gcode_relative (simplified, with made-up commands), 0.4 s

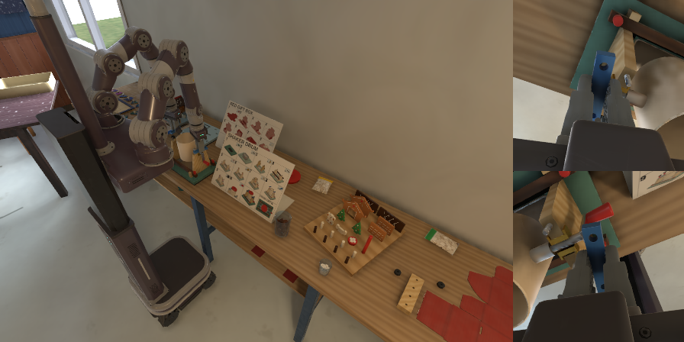R 346 -66 197, 0 0 -100, -23 -97 0, 15. L 374 194 194, 0 1 -100, 24 -97 -1, 15. Base. Camera -279 -1008 993, 56 50 -65, 67 -75 0

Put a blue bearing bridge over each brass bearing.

T1 G91 G1 X13.7 Y20.3 Z-1.9 A0.1 B0.0 C12.1 S0.3
T2 G91 G1 X-13.9 Y-16.6 Z-0.7 A-0.2 B0.3 C-10.7 S0.0
